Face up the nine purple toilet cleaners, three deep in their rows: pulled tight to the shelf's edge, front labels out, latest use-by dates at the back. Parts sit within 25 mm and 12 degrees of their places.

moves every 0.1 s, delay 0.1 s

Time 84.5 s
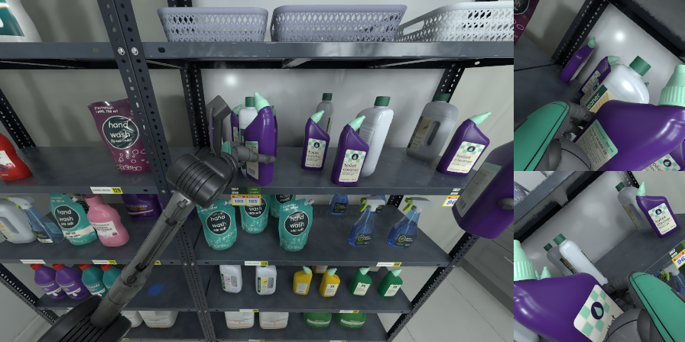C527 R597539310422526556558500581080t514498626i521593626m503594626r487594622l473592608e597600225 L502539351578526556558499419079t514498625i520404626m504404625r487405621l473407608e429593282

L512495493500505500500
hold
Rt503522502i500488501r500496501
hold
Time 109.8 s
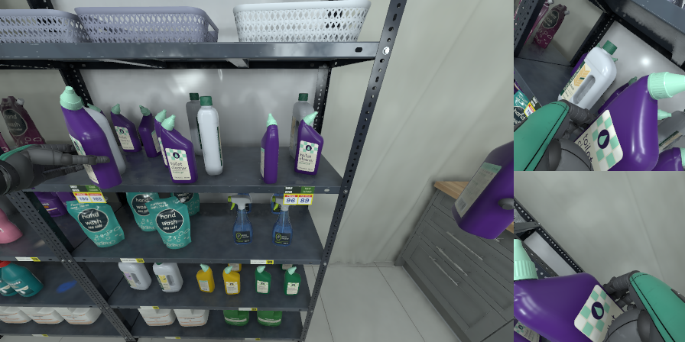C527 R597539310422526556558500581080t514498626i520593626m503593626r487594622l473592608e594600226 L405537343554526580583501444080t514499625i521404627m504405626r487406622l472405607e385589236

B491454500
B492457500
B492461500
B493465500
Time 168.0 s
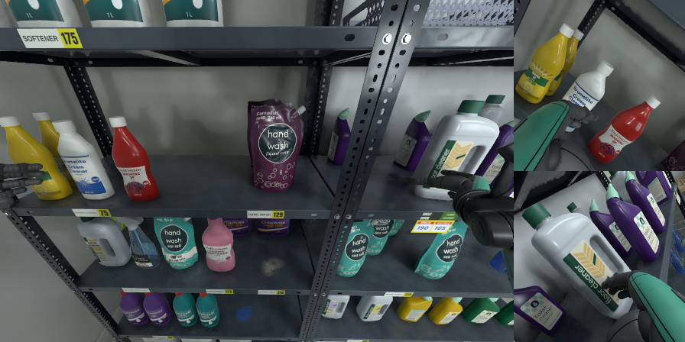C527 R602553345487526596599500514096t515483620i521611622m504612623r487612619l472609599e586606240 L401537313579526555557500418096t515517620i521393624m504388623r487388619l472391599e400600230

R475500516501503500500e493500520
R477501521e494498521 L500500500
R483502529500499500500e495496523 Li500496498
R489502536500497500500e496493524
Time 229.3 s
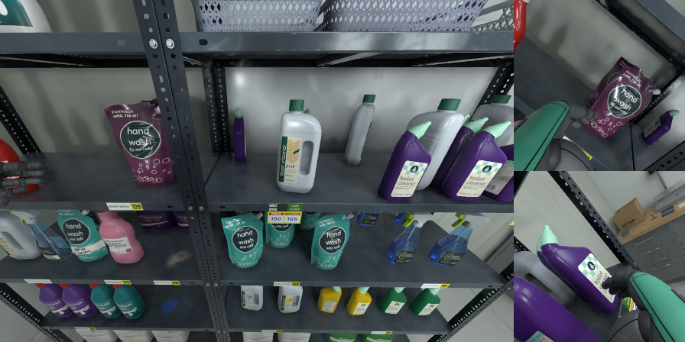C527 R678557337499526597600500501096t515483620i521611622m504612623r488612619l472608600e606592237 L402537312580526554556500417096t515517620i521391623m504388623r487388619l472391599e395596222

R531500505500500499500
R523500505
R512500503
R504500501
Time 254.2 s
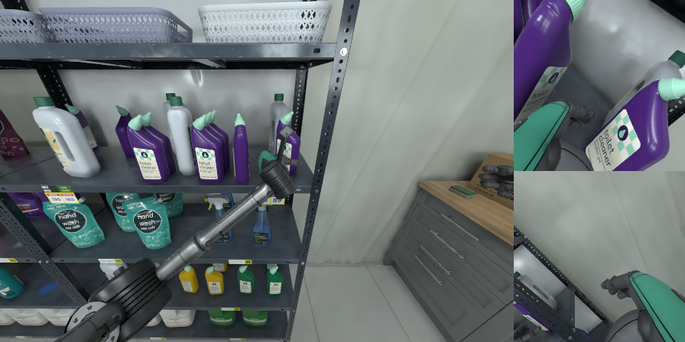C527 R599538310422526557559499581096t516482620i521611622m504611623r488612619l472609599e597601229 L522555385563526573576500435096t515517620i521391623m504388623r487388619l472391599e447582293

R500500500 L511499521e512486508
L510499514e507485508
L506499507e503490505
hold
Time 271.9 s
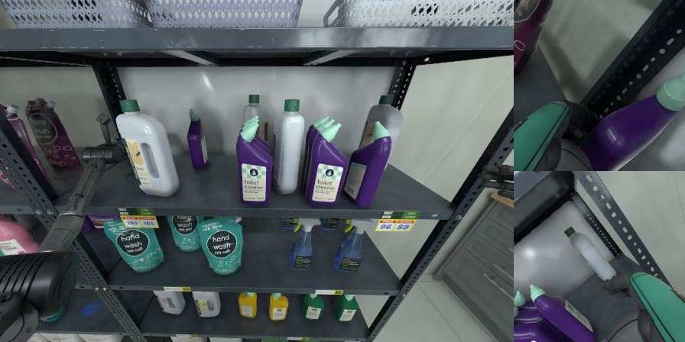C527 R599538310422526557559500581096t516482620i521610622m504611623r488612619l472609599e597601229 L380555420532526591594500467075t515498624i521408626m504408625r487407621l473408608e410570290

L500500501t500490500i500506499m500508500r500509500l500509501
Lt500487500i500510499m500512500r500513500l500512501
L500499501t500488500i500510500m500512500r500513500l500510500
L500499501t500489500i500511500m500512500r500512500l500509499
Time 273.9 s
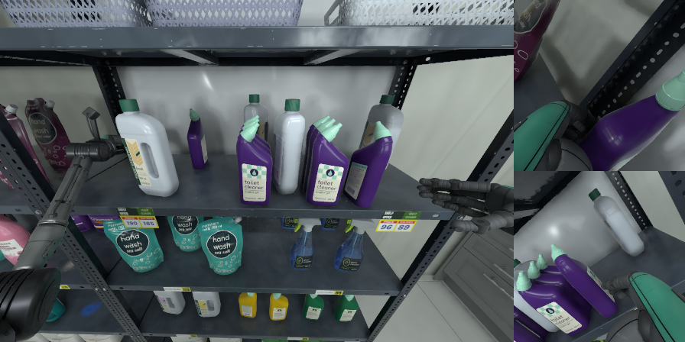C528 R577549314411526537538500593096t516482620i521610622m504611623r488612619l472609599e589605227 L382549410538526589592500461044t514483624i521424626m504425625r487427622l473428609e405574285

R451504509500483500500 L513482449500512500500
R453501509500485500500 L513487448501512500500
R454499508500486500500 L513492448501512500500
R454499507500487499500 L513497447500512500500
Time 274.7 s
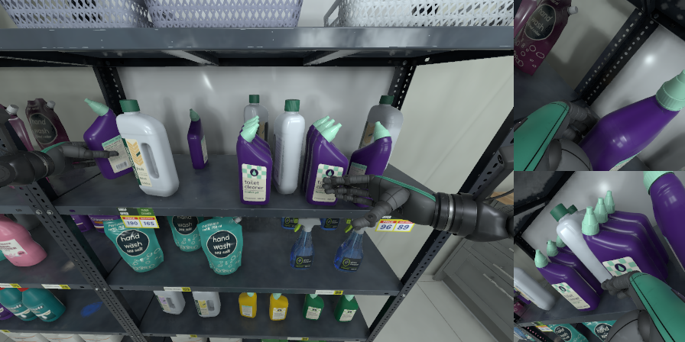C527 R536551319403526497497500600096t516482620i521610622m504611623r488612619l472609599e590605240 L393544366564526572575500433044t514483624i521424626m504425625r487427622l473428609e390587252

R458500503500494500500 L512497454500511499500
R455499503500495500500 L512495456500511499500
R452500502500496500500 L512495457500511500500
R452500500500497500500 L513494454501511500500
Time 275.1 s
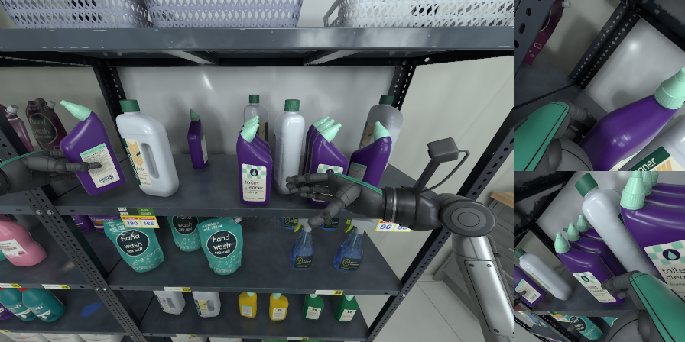C527 R517551320404526488488500599096t516482620i521610622m504611623r488612619l472609599e587604248 L399543346574526561564500423044t515483624i521424626m504425625r488427622l473428609e392592240

R453499498500498500500e482502520 L514492450501512500500
R455499497500499500500e480502518 L515490448500512500500
R456499496e479502516 L516489449500512500500
R456499495e477502514 L515489453500511499500
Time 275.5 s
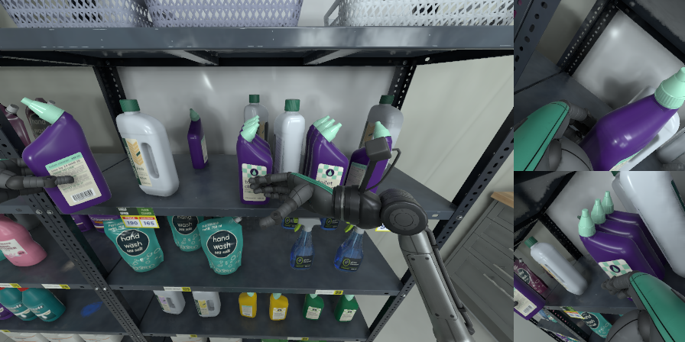C527 R497551319405526485484500599096t516482620i521610622m504611623r488612619l472609599e580605256 L405540325583526549551500414044t515483624i520424626m504425625r488427622l473428609e396596233

R455500495500502500500 L513489457500511499500
R452500494 L510491464500509500500
R448500493500502500500e478495520 L508494472500507500500
R445499493499502500500e487487528 L504497484
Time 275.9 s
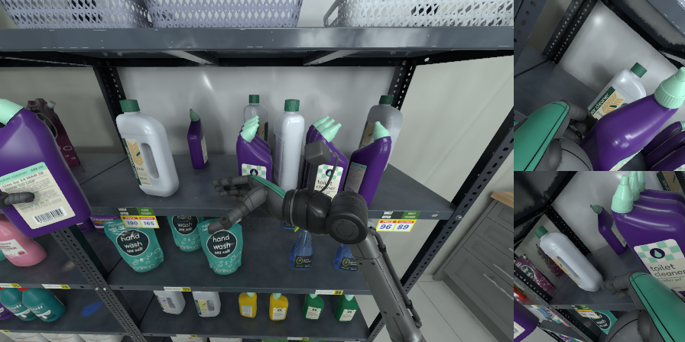C527 R476551316404526486485500599096t516482620i521610622m504611623r488612619l472609599e569605262 L411537308589527538539500408044t516483624i520424626m504425625r488427622l473428609e398598230

R445500494499502500500e489482532 L501498495500502499500
R446500494500502500500e484479532 L500498500t501471493m500510498
R446501494500502500500e480477532
R448500494500502500500e478476531
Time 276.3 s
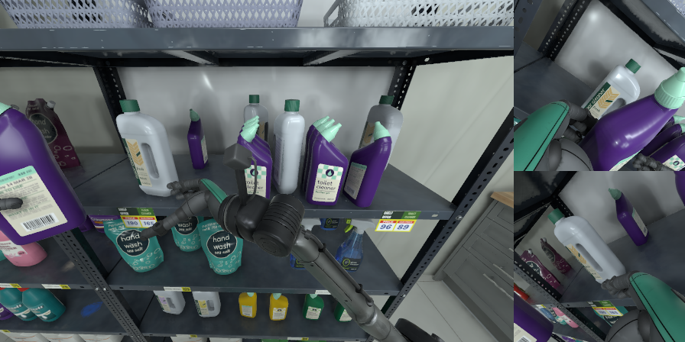C527 R452551313404526488487500599096t516482620i521610622m504611623r488612619l472609599e563599274 L412537305590526535536500407044t515483624i520424626m504425626r488427622l473428609e399599229

R452500495500502500500e471482521
R461500496e469490509
R471499496
R484499498500501500500
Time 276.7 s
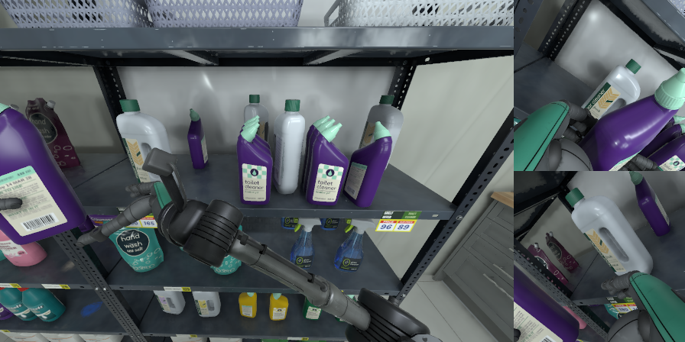C527 R433551311404526489489500599096t516482620i521610622m504611623r488612619l472609599e551591283 L412537305590526535536500407044t515483624i520424626m503425626r488427622l473428609e399599229

hold
hold
hold
hold
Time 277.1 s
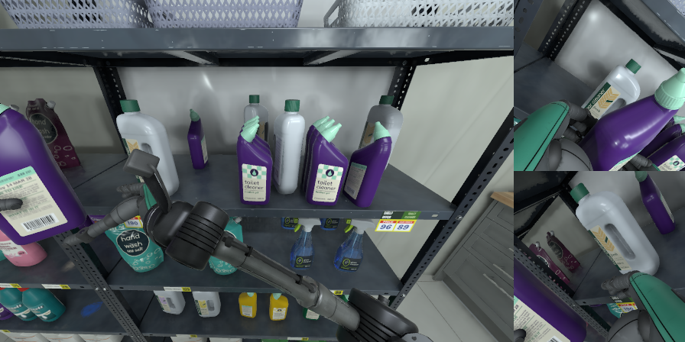C527 R431551311404526490490500599096t516482620i521610622m504611623r488612619l472609599e547591283 L412537305590526535536500407044t515483624i520424626m503425626r488427622l473428609e399599229

hold
B500499500
B498495500
B494489500
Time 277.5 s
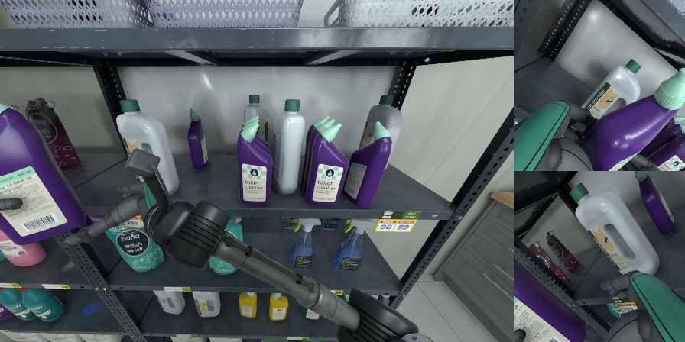C527 R431551311404526490490500599096t516482620i521610622m504611623r488612619l472609599e547591283 L412537305590526535536500407044t515483624i520424626m503425626r488427622l473428609e399599229

R503499499 B491482500
B488476499
B485471499
B483466499
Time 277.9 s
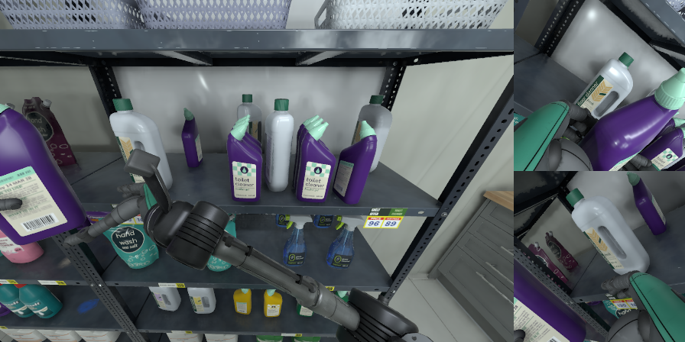C527 R431551311404526490490500599096t516482620i521610622m504611623r488612619l472609599e546591284 L412537305590526535536499407044t515483624i520424626m503425626r488427622l473428609e398599230

B481462499
B479458499
B478455499
B477453499
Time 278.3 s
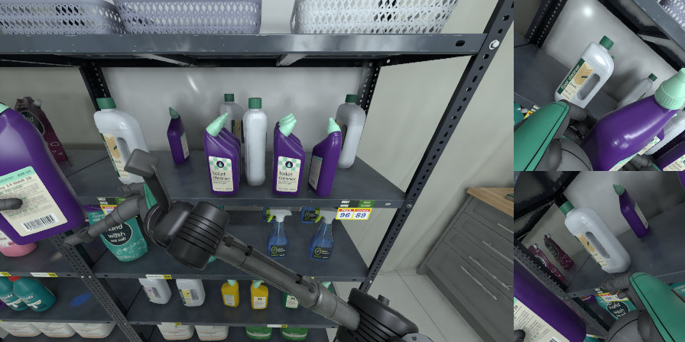C528 R431551311404526490490500599096t516482620i521610622m504611623r488612619l472609599e545591284 L412537305590526535536499407044t515483624i520424626m503425626r488427622l473428609e397599230

B477453499
B476452499
B477453499
B477454499
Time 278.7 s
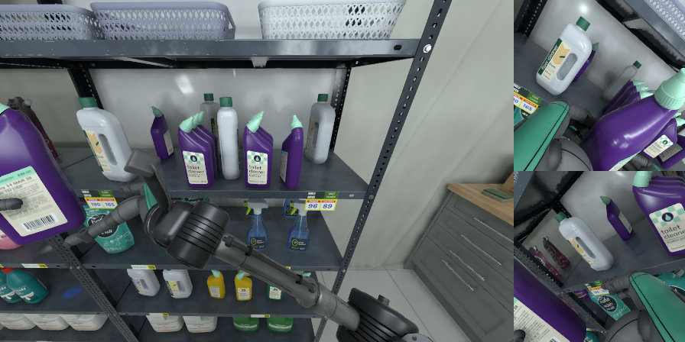C527 R431551311404526490490500599096t516482620i521610622m504611623r488612619l472609599e544591285 L412537305590526535536500407044t515483624i520424626m503425626r488427622l473428609e396599231

B479457500
B480460500
B482464499
B484469499
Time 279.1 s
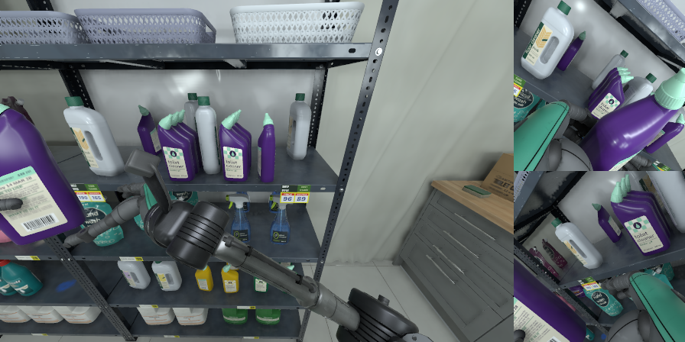C527 R431551311404526490490500599096t516482620i521610622m504611623r488612619l472609599e545591285 L412537305590526535536500407044t515483624i520424626m503425626r488427622l473428609e396599231

B487474499
B490480500
B493486500
B496492500
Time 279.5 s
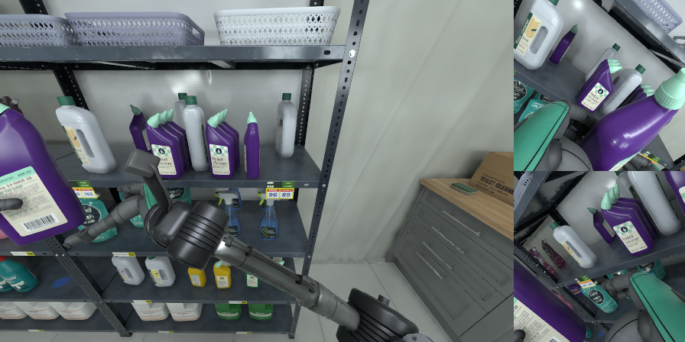C527 R430551311404526490490500599096t516482620i521610622m504611623r488612619l472609599e546591284 L412537305590526535536500407044t515483624i520424626m503425626r488427622l473428609e397599230

hold
hold
hold
hold
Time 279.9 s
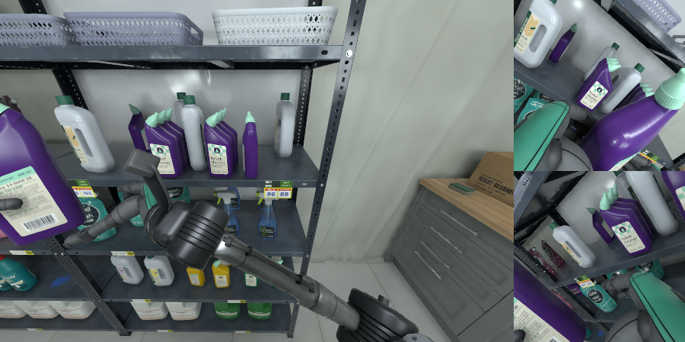C527 R431551311404526490490500599096t516482620i521610622m504611623r488612619l472609599e547591283 L412537305590526535536500407044t515483624i520424626m503425626r488427622l473428609e399599229

hold
hold
R511493502500502500500 L500505508500496500500
R521486507500504500500 L497513519500492500500
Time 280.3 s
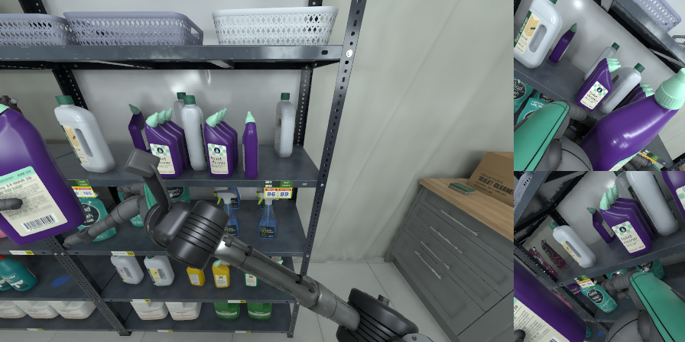C527 R431551311404526490490500599096t516482620i521610622m504611623r488612619l472609599e547591284 L412537306590526536537500407044t515483624i520424626m503425626r488427622l473428609e399599229

R531480511500505500500e521490511 L496520531500488500500
R539477513500506500500e533478519 L497522540500485500500
R545478515500507500500e536480515 L497519544500483500500
R548481516500507500500e533489505 L496512544500481501500
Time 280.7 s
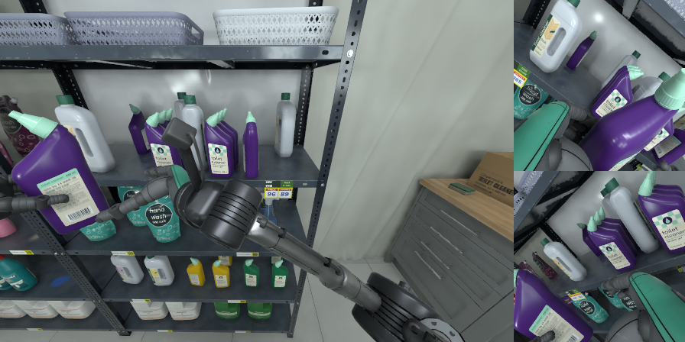C527 R445543316403526499498500600096t516482620i521610622m504611623r488612619l472609599e556587288 L410546320582526551553499415044t514483624i520424626m503425626r488427622l473428609e403602228

R549487516500507500500e533497497 L494504541500480501500
R549493516500507500500e536500492 L493497537500480500500
R549498516500507500500e538501488 L493493534501480500500
R550499517500506500500 L494492532501480500500t503472493m501511497r501507498
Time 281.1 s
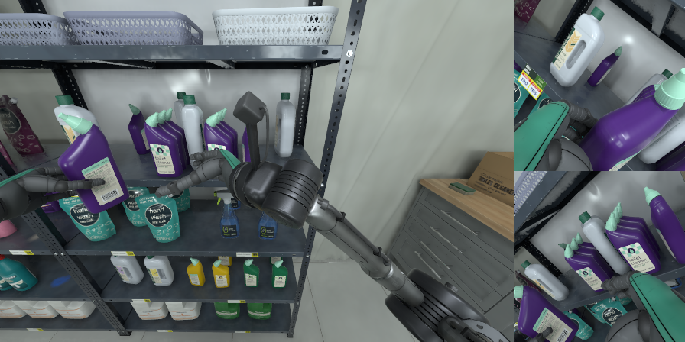C527 R466538324404526509509500600096t516482620i521610622m504611623r488612619l472609599e571584287 L406548339565526572574499433044t514483624i520424626m503425626r488427622l473428609e402601232

R551499518500505500500 L494493531500479500500
R551499517501504500500 L493495530500479500500
R551499516501504501500e540495477 L492496529500480501500
R551499515500503501500 L491498528500480501500
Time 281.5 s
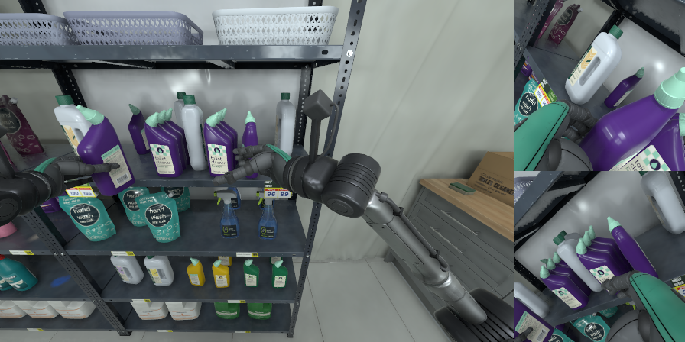C527 R488538332405526516516500599096t516482620i521610622m504611623r488612619l472609599e587584280 L402546353541526587591499458044t515483624i520424626m504425626r488428622l473428609e400599243

R551499512500503500500 L491500526501480500500
R552499510500503500500 L491502526501480500500
R553500506500503500500 L491504526501480500500
R553500503500503500500 L491506525500480500500
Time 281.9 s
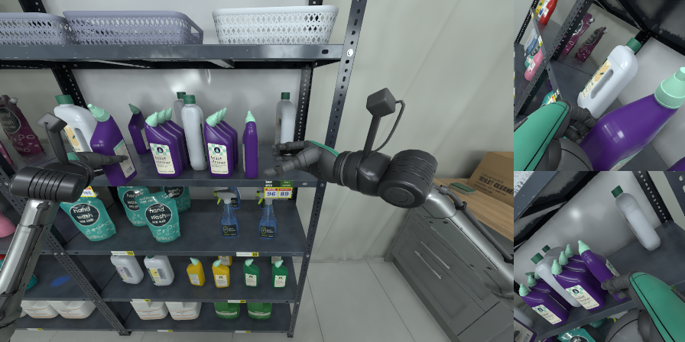C527 R510538337405526520521500598096t516482620i521610622m504611623r488612619l472609599e604580268 L397547365514526595599500485044t515483624i520424626m504425626r488428622l473428609e404598256

R553499500500503500500 L492507522500482500500
R554499497500504500500 L492507520500484500500
R553499493500504500500 L493505516500487500500
R551499490500505500500 L496501512501491500500
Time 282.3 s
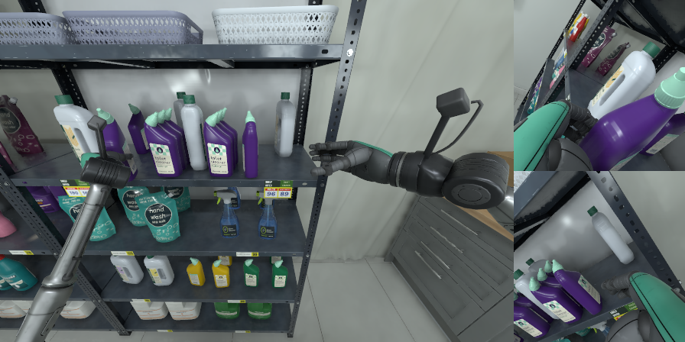C527 R533538337407526525526500597096t516482620i521610622m504611623r488612619l472609599e617574249 L393551375490527596599500511044t515483624i520424626m504425626r488428622l473428609e411596268

R550499487500505500500 L498499506501495500500
R551500485500506500500 L500499501
R551500483500506500500
R551501480500507500500
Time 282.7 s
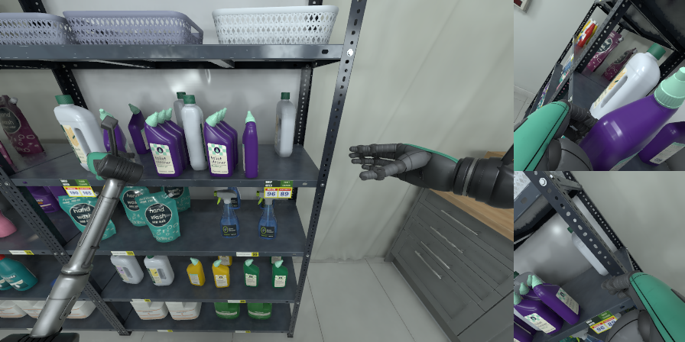C527 R555538332409526533534500594096t516482620i521610622m504611623r488612619l472609599e617578233 L392551378484526595599500517044t515483624i520424626m504425626r488428622l473428609e414595272

R550501478500508501500
R549501476500509501500
R548501475500509500500
R547501474500509500500
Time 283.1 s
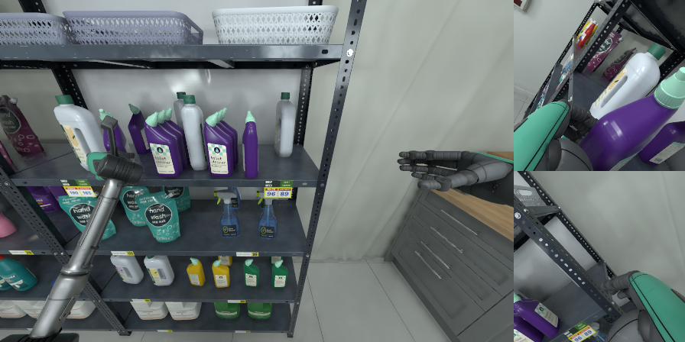C527 R576538323414526544545500589096t516482620i521610622m504611623r488612619l472609599e609589224 L392551378484526595599500517044t515483624i520424626m504425626r488428622l473428609e414595272

R543501475500509500500
R539501477500508500500e489507487
R532501481499506500500
R525502486499505501500
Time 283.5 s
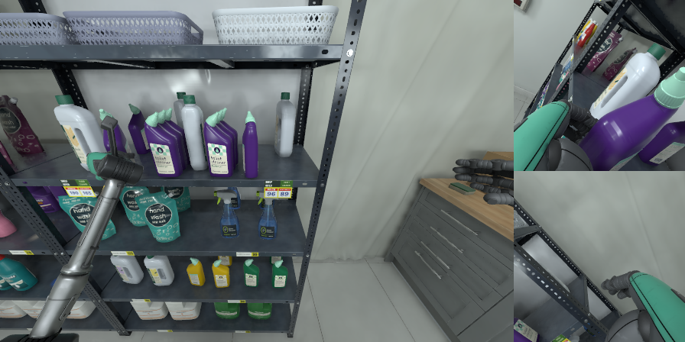C527 R593538313420526554556499583096t516482620i521610622m504611623r488612619l472609599e604594217 L392551378484526595599500517044t515483624i520424626m504425626r488428622l473428609e414595272

R514501492 Lt501471493r500505499
hold
hold
hold
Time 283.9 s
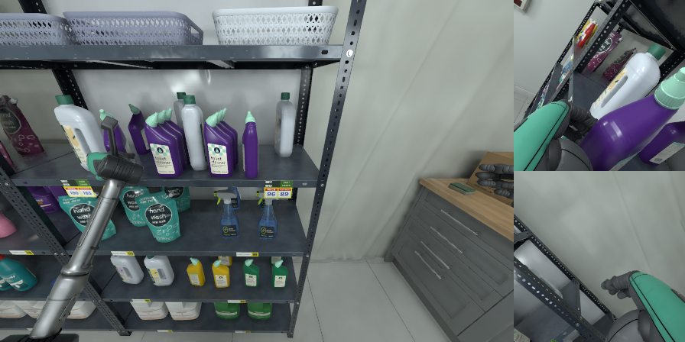C527 R598538311422526557559500581096t516482620i521610622m504611623r488612619l472609599e602595216 L392552378484526595599500517044t515483624i520424626m504425626r487427622l473428609e414595272

L499498505500496500500
L497498512500492501500
L496499518500489501500
L496500521500487500500
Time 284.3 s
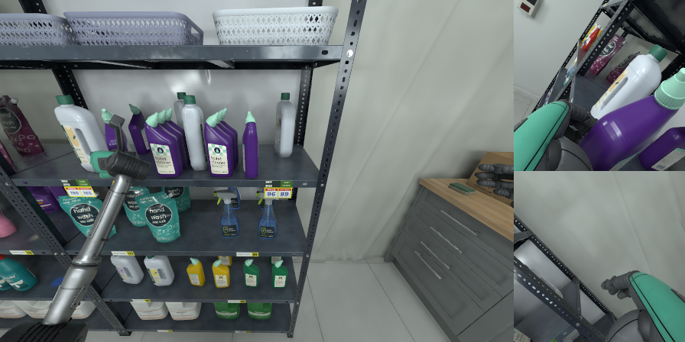C527 R598538311422526557559500581096t516482620i521610622m504611623r488612619l472609599e602595216 L390551381476526594597500524044t515483624i520424626m504425626r487427622l473428609e416593275

L497502520500488500500
L498503516500489500500
L499504511500492500500
L500503507500495500500
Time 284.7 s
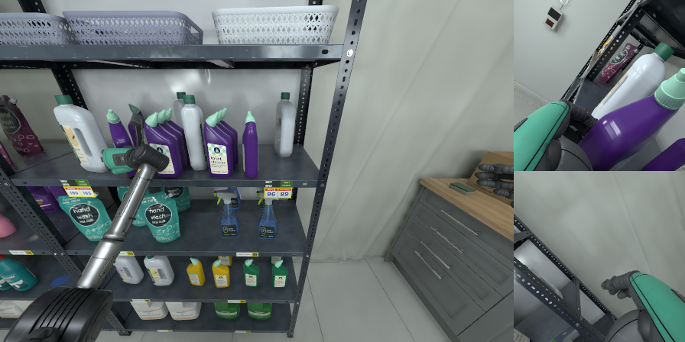C528 R598538311422526557559500581096t516482620i521610622m504611623r488612619l472609599e602595216 L388553389460526588591500541044t514483624i520424626m504425626r487427622l473428609e422587284

L500504503500497500500
L500505500
L501504499
hold
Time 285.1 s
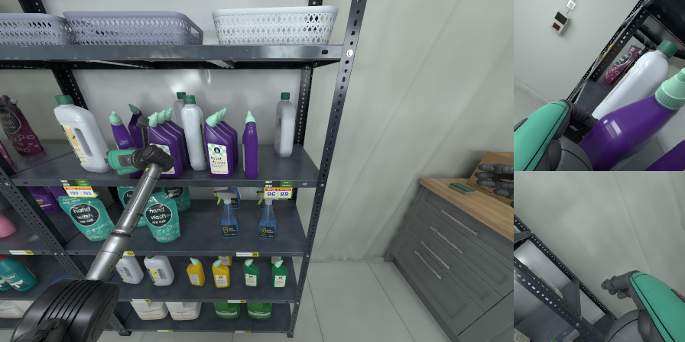C527 R598538311422526557559500581096t516482620i521610622m504611623r488612619l472609599e602595216 L388555391457526587590500544044t515483624i521424626m504425626r487427622l473428609e424585287

hold
hold
Lt500478496i500511498m500508498r500505499
L500501499t500493499i500504499m500503499r500502500
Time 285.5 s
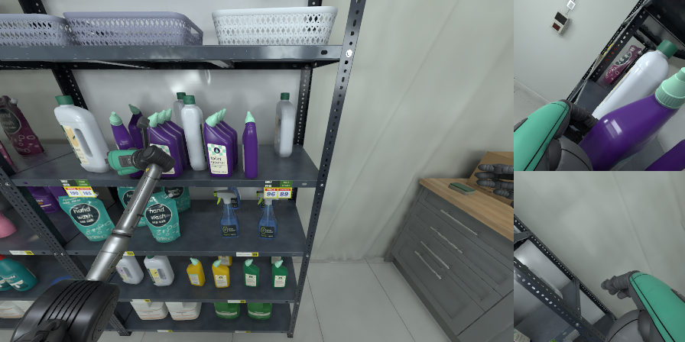C527 R598538311422526557559500581096t516482620i521610622m504611623r488612619l472609599e602595216 L388555391457526587590501544044t516483624i521424626m504425626r488427622l473428609e423585287

L500501498t500501500i500499500m500499500r500499500l500499500
L500500498t500501500i500498500m500498500r500498500l500498500
L500499498t499500500i500498500m500498500r500497500l500497500
L501498497t499501500i500497500m500497500r500497500l500497500
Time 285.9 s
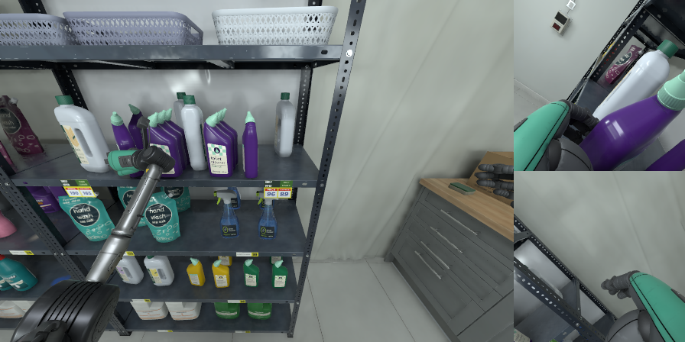C527 R598538311422526557559500581096t516482620i521610622m504611623r488612619l472609599e602595216 L389555390457526587590500544049t516487625i521422626m504423626r487426622l473427609e424586287

L504495490501501500500t500504500i500495500m500494500r500493500l500493500
L508492482501502500500t500509500i500490500m500490500r500488500l500485500e494508490
L510492475500504500500t500513500i500486500m500486500r500485500l500482498
L508493472500507500500t500513499i500487499m500487499r500485500l500485497
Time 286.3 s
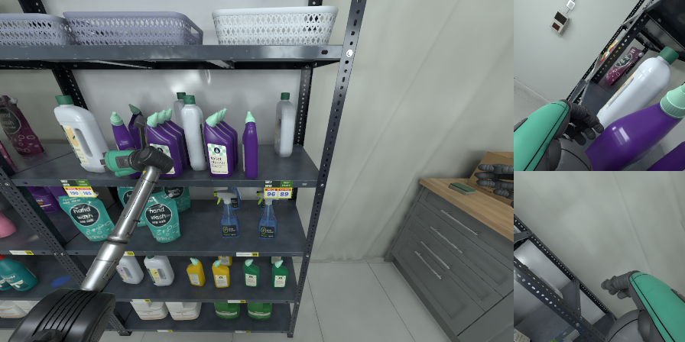C527 R598538311422526557559500581096t516482620i521610622m504611623r488612619l472609599e602595216 L391553385459526588591500542063t515493625i521414626m504415626r487416622l472414610e422588284

L499493466500510500500t500508499
L489490462500513500500t500503500i500497500
L480488458500514500500e470514460
L475487455500514500500e469510458
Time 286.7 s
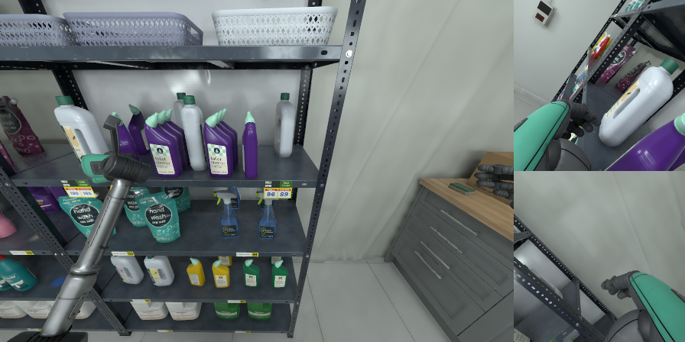C527 R598539311422526556558500581096t516482620i521610622m504611623r488612619l472609599e602595216 L390550370474526593596500527083t515503624i521404625m504405625r487404622l473405607e416595273

L474486455500513500500e474508459
L474486456499511500500e481506463
L475486456499508500500e486504467
L475486457500506500500e490503472
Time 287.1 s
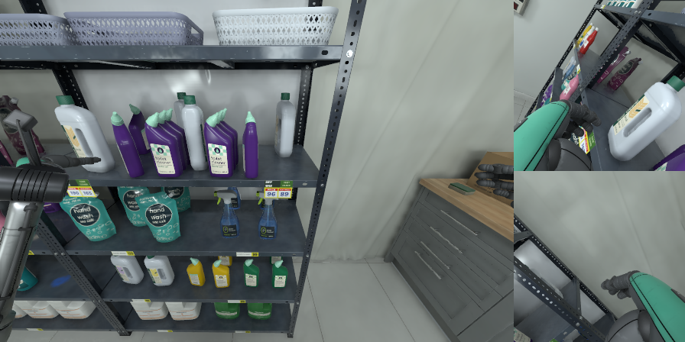C527 R598538311422526557558500581096t516482620i521610622m504611623r488612619l472609599e602595216 L379544351491526596600500509083t515502625i521404626m504404625r487404622l473405607e405599256

L477485462e493501480
L480484467e495499489
L483487473501500500500e497499492
L486493479500501500500
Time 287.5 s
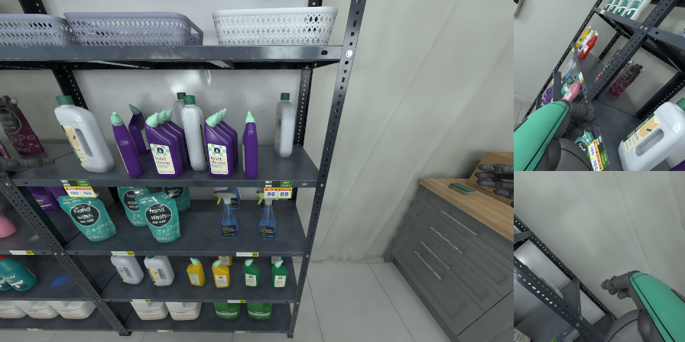C527 R598538311422526557558500581096t516482620i521610622m504611623r488612619l472609599e602595216 L370538335495526596600500505083t515502625i521404626m504404625r487404622l473405607e402600247

L492497488500501499500
L498498496
L500500500500500500500
hold
B500501500
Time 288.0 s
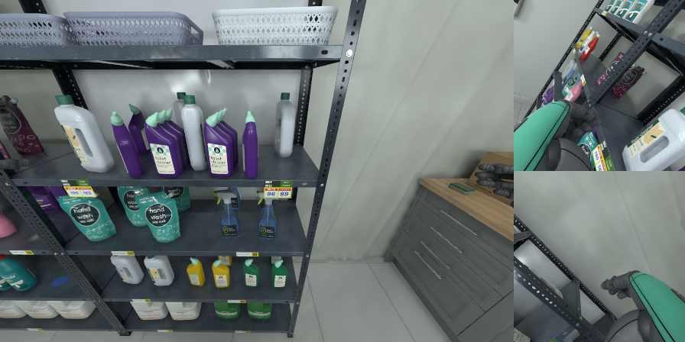C527 R598538311422526557559500581096t516482620i521610622m504611623r488612619l472609599e602595216 L367537331496526597600500504083t515502625i521404626m504404625r487404622l473405607e401600245

B502505500
B506513500
B511523500
B515533500
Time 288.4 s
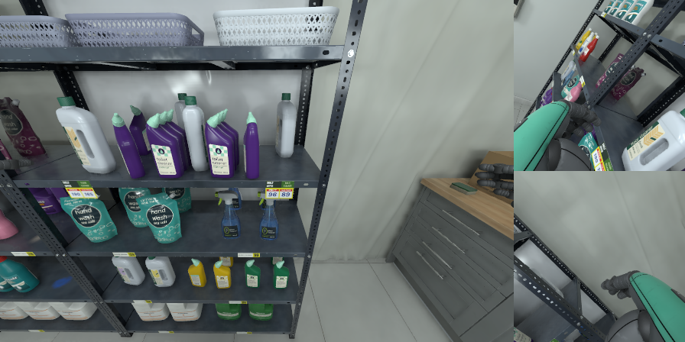C527 R598538311421525557559500581096t516482620i521610622m504611623r488612619l472609599e601595217 L367536331496526597600501504083t515502625i521404626m504404625r487404622l473405607e401600245

B519542501
L494503503 B522549501
B524554501
B526558500
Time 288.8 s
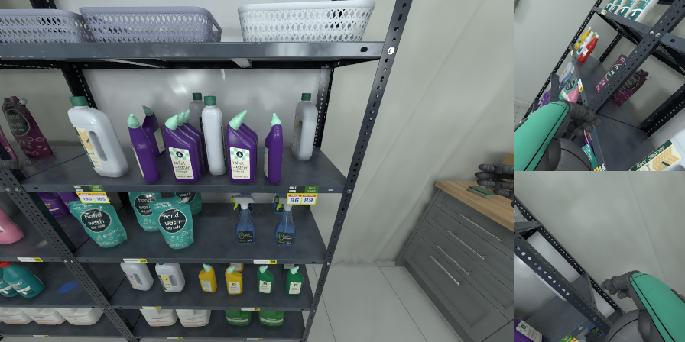C527 R598538311422526557559500581096t516482620i521610622m504611623r488612619l472609599e605595215 L367537331496526596600500504083t515502625i521404626m504404625r487404622l473405607e404600243

B527561500
B528562501
B528561501
B527560501
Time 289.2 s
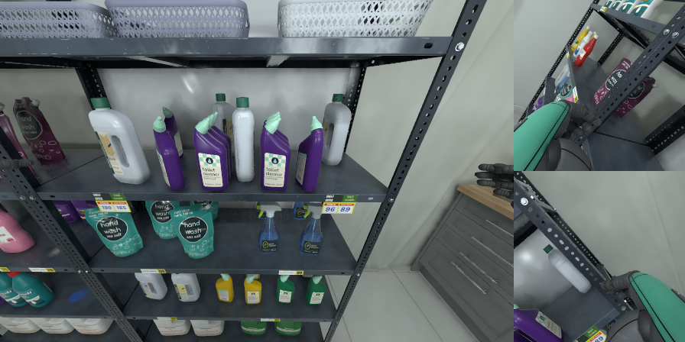C527 R598538311422526557559500581096t516482620i521610622m504611623r488612619l472609599e605595215 L367537331496526597600500504083t515502625i521404626m504404625r487404622l473405607e405600243

B525557500
B523551501
B520544501
B517537500
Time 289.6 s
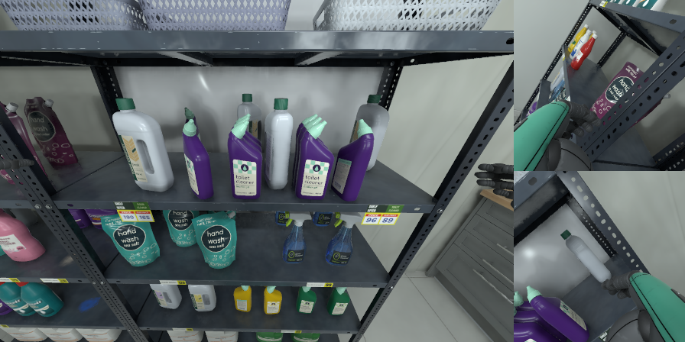C527 R598538311422526557559500581096t516482620i521610622m504611623r488612619l472609599e606595215 L368537331496526596600500504083t515502625i521404626m504404625r487404622l473405607e405600243

B513529500
B509519500
B504509500
hold
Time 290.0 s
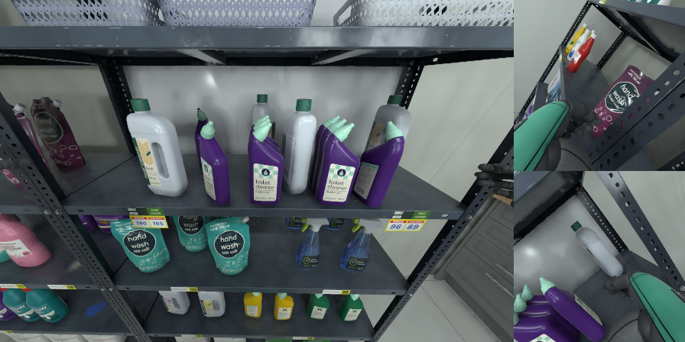C528 R598538311422526557559500581096t516482620i521610622m504611623r488612619l472609599e604595215 L368537331496526596600500504083t515502625i521404626m504404625r487404622l473405607e403600244

hold
hold
hold
hold
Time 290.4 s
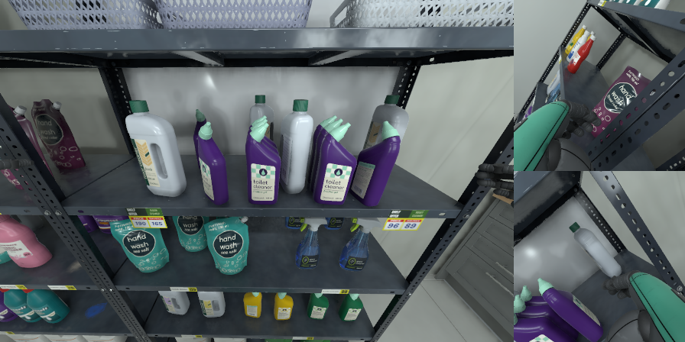C527 R598538311422525557559500581096t516482620i521610622m504611623r488612619l472609599e601595217 L367536331496526597600500504083t515502625i521404626m504404625r487404622l473405607e400600245

hold
hold
hold
L505502499500504500500t500502500i500499500m500498500r500498500l499497499
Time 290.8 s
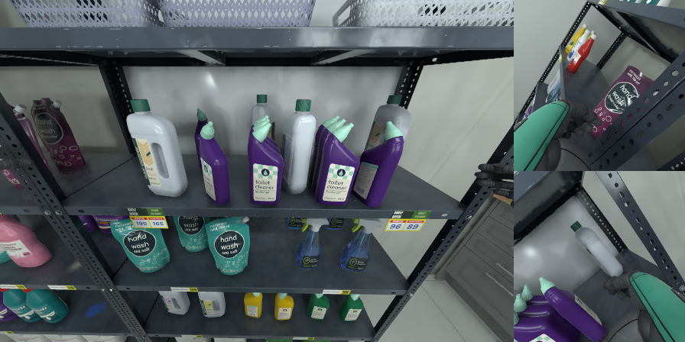C527 R598538311422526557559500581096t516482620i521610622m504611623r488612619l472609599e602595216 L367537331496526596600500504083t515502625i521404626m504404625r487404622l473405607e402600244

L508507499500509500500t500507499i500496500m500492500r500492500l499493497
L510512499500513500500t500512497i500488497m500487499r500487498l500491495
L512515498500515500500t500512496i500487496m500487498r500487497l500489494
L515516498500516500500
